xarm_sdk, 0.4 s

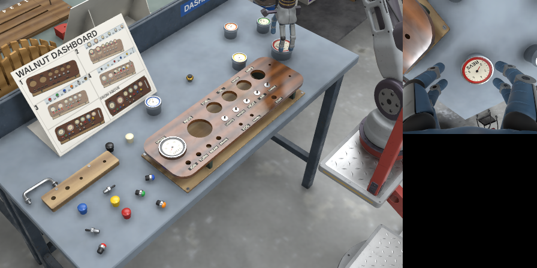R 797 -162 90, -1 0 -100, 79 -61 -1, 93, tips 18 -55 147, 18 55 147, -18 55 147, -18 -55 147. Base. Camera 1 1103 1184, 46 -48 -74, -72 -69 0
arm.set_servo_cartesian([797.2, -162.3, 89.9, -179.5, 0.3, 52.4])
arm.set_gripper_position(629)
arm.move_thumb(18.4, -54.5, 146.6)
arm.move_index(18.4, 54.9, 146.8)
arm.move_middle(-18.4, 54.9, 146.6)
arm.move_ring(-18.4, -54.9, 146.5)
base.move(0.0, 0.0, 0.0)

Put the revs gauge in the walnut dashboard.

arm.set_servo_cartesian([806.0, -181.7, 75.0, -179.5, 0.3, 50.4])
arm.set_gripper_position(632)
arm.move_thumb(18.4, -54.7, 146.6)
arm.move_index(18.4, 55.2, 146.8)
arm.move_middle(-18.4, 55.3, 146.6)
arm.move_ring(-18.4, -55.3, 146.5)
